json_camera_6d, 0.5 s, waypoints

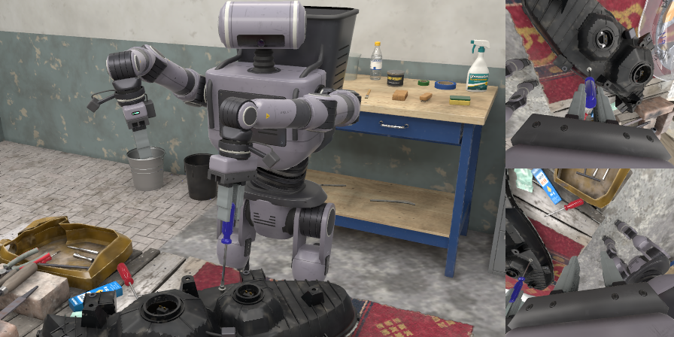R -262 -45 1355, 15 90 40, -30 -35 89, 40. L -49 94 1161, -10 98 20, -68 8 -73, 19. Camera 1655, -2 -93 -37
{"right": {"position": [-0.262, -0.045, 1.355], "rotation": [-0.942, 0.255, -0.220, -0.302, -0.347, 0.888], "gripper": 0.040}, "left": {"position": [-0.049, 0.094, 1.161], "rotation": [0.725, 0.207, -0.657, -0.682, 0.078, -0.728], "gripper": 0.019}}

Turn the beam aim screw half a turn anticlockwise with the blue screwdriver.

{"right": {"position": [-0.263, -0.045, 1.355], "rotation": [-0.940, 0.257, -0.223, -0.304, -0.343, 0.888], "gripper": 0.040}, "left": {"position": [-0.049, 0.096, 1.162], "rotation": [0.725, 0.207, -0.657, -0.682, 0.077, -0.728], "gripper": 0.000}}
